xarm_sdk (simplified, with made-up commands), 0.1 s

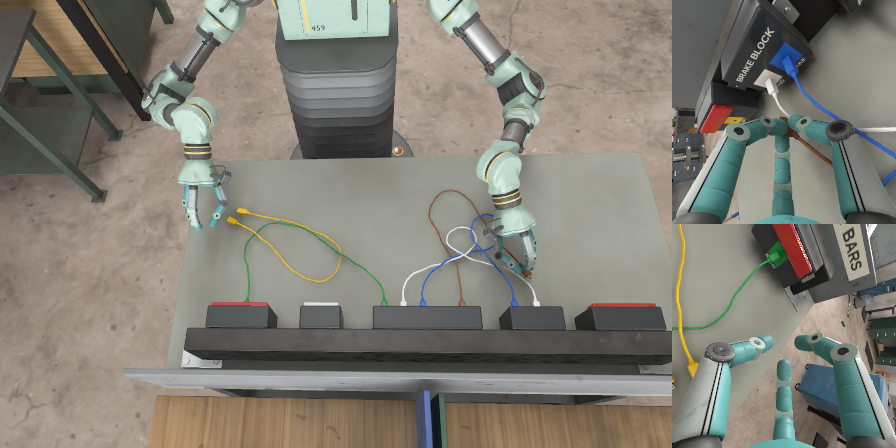R 595 -309 996, 77 -4 -63, 27 -88 39, 29, tips 0 -23 147, 19 11 147, -20 11 147. L 685 433 927, 76 29 -58, 3 -91 -41, 6, tips 0 14 145, 4 -2 141, -11 -9 146. Base. Camera 1067 91 1988, -42 -8 -90, -2 100 -7
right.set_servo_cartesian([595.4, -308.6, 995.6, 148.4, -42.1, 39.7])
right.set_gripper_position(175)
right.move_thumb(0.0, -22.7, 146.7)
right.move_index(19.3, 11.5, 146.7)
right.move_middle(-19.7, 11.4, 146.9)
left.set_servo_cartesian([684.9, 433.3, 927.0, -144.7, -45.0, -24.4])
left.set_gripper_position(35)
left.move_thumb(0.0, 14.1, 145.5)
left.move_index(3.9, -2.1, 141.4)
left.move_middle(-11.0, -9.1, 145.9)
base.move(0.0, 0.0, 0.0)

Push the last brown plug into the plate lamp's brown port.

right.set_servo_cartesian([595.6, -308.6, 995.5, 148.5, -42.2, 39.7])
right.move_thumb(0.0, -22.5, 146.7)
right.move_index(19.6, 11.6, 146.8)
right.move_middle(-19.6, 12.1, 147.0)
left.set_servo_cartesian([685.4, 365.9, 942.4, -144.5, -45.4, -27.6])
left.set_gripper_position(0)
left.move_thumb(0.0, 6.8, 141.9)
left.move_index(2.3, -1.6, 140.5)
left.move_middle(-3.9, 2.8, 139.9)
